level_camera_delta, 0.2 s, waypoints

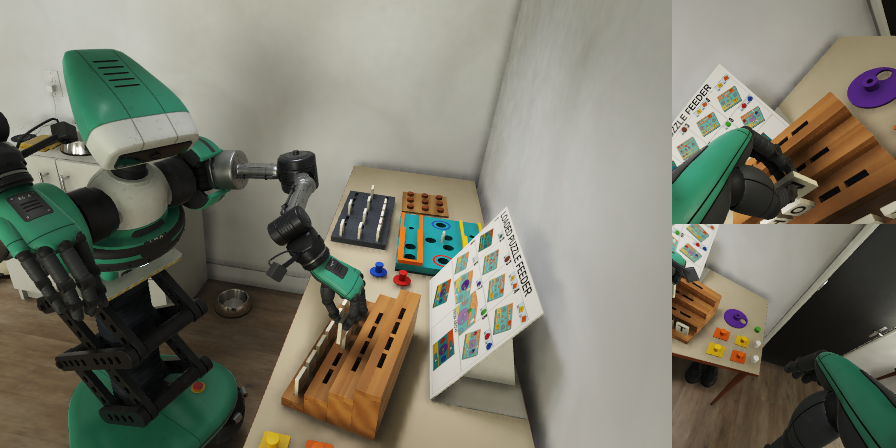R -328 389 491, 0 100 0, 86 0 -51, 96, tips 15 -12 123, 21 106 124, 4 106 125, -13 107 122, -28 104 102. L 56 602 695, 10 99 7, -94 7 34, 3, tips 15 -37 124, 24 -55 126, 7 -56 125, -10 -43 56, -22 -42 51. Base. Camera 755, 3 48 87, 100 -7 0

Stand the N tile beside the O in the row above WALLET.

R501500501500500500500 L498540492499501500497t502486495i499507497m499506497r501501500l501501500 B500500500
